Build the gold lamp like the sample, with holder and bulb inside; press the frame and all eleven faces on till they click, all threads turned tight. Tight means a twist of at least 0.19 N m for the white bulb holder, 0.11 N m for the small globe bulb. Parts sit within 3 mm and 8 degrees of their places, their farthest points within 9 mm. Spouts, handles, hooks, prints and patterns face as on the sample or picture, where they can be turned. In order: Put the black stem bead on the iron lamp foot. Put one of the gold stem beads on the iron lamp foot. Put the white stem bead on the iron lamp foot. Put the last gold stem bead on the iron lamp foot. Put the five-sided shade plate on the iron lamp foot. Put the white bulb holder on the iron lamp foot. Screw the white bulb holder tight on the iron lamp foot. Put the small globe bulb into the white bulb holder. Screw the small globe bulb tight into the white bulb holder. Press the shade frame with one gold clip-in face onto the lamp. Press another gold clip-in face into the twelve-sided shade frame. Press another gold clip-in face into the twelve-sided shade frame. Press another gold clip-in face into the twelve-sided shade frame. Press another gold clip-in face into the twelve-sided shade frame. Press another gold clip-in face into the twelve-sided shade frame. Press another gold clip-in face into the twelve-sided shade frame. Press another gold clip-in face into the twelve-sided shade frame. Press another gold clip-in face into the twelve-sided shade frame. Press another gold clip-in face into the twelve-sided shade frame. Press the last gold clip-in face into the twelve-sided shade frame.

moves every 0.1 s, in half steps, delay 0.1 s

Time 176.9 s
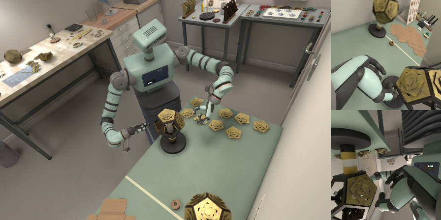C546 R442694411588455484535536586013t514522591i514557592m505537562e361728455 L512677401411545509482448584013t514479591i514442591m505463562e561671485

R457418562532492497500 L605528520496504472500
R469412564534492497500e488504519 L601528519495504467500
R477410564536492498500 L596528520494504463500
R490410564537490500500 L592528521493504458500
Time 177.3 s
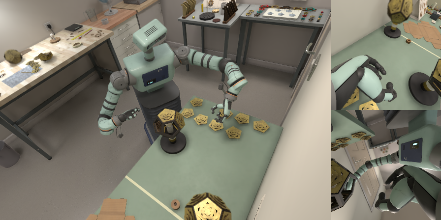C546 R434676424588459476531513594013t514522591i514557592m505537562e354728462 L536684405424564509474457586013t514479591i514442591m505463562e567670491

R501412563541488503500 L588528519493504458500
R512416560542486506500 L586530519494506457500
R523420557541486508500 L586530519492506456500
R536426554540486512500 L586530519492504456500
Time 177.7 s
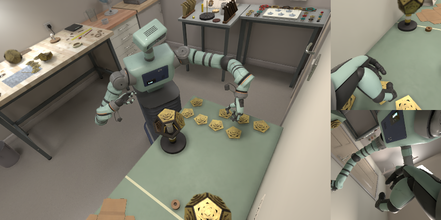C546 R435659436592472473524485596013t514522591i514557592m505537562e351724460 L556692409449586508466471590013t514479591i514442591m505463562e571670497

R552436551542486514500 L588532519493504458500
R567450542541484518500 L590534520492504462500
R578468533539484524500 L592538521494504465500
R583486522535486529500 L596542522494504469500
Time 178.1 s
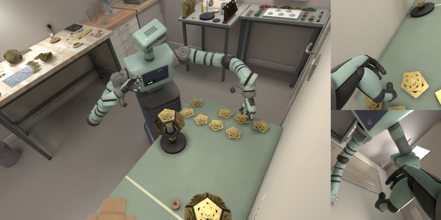C546 R448648446597493478517459589013t514522591i514557592m505537562e348709446 L578700413477597504463488592013t514479591i514442591m505463562e574672504

R585500514532488532500 L596544522495504474500
R586510506531490536500 L590548520496502478500
R584518499529492538500 L578548519497502482500
R581524494526494541500e558414450 L548536514499500489500
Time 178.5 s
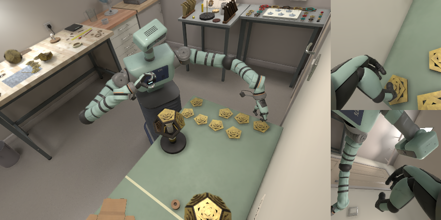C546 R467650448597522489522443579013t514522591i514557592m505537562e353685431 L599712417496600501464497593013t514479591i514442591m505463562e576677509

R578530491523496544500 L519520508500500494500
R576534489520500545500 L503506503
R574536488518502547500
R573540486515506548500 L498496501
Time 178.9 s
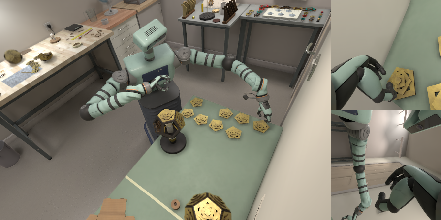C546 R484659446584553498540440570013t514522591i514557592m505537562e367666422 L604716418500600501464499593013t514479591i514442591m505463562e576680510

R573542484513508548500
R574544482512510545500
R572548481510514545500
R573552479508516544500
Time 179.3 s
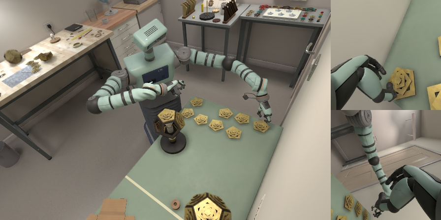C546 R500670442561579502562451561013t514522591i514557592m505537562e385651418 L604716418500600501464499593013t514479591i514442591m505463562e576680510

R573554479506518543500
R573558478505518541500
R574562476504520537500
R572566473503520534500
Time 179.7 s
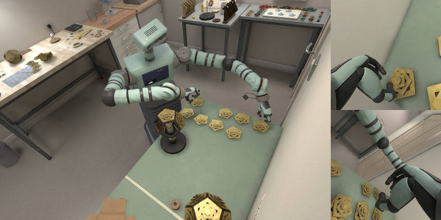C546 R516684437533595501582471550013t514522591i514557592m505537562e408642420 L604716418500600501464499593013t514479591i514442591m505463562e576680510

R573570471501520532500
R572574469500520527500
R570574468499518525500
R565576469498516520500
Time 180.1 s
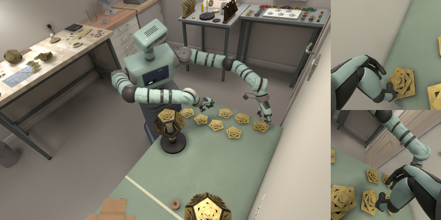C546 R532701431509600501592491537013t514522591i514557592m505537562e432646426 L604716418500600501464499593013t514479591i514442591m505463562e576680510

R555570474497514516500
R536552483
R517532490
R504512495
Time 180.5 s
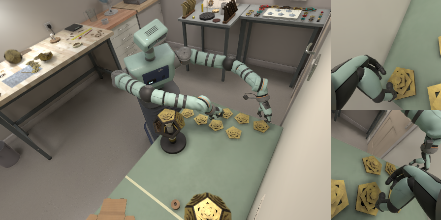C546 R543715426499600501595501531013t514522591i514557592m505537562e451658436 L604716418499600501464499593013t514479591i514442591m505463562e576680510

R498500501
hold
hold
hold
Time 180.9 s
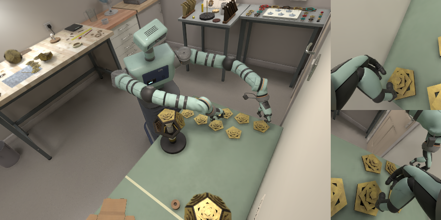C546 R543716425500600500595500530013t514522591i514557592m505537562e452661437 L604716418499600501464499593013t514479591i514442591m505463562e576680510

hold
R492496500 L496496501
R490496499 L494496500
hold
hold
